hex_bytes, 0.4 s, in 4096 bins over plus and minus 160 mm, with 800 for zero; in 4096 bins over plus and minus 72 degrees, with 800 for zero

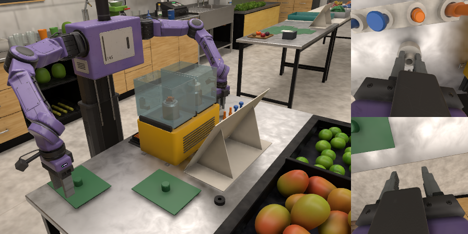R -370 572 681, 0 100 0, 77 -1 -63, 54. L 219 671 1435, 0 100 0, -84 0 -55, 23. Base. Camera 718, -2 45 89, 100 4 0

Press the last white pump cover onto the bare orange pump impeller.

8008008008008008006DE83788E3A0800800800FF2800800800
